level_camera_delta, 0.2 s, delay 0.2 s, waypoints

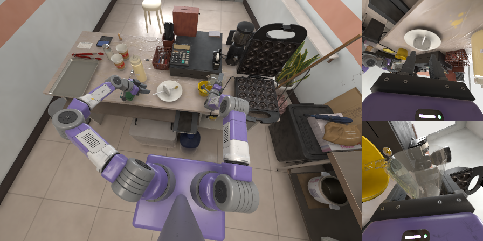R 263 786 675, 34 4 94, 14 -99 -1, 80. L -227 764 574, 57 73 37, -55 0 84, 36. Camera 927, 0 91 42, 100 0 0

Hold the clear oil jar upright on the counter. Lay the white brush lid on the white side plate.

R499499500500500496491 L500500500501500501500
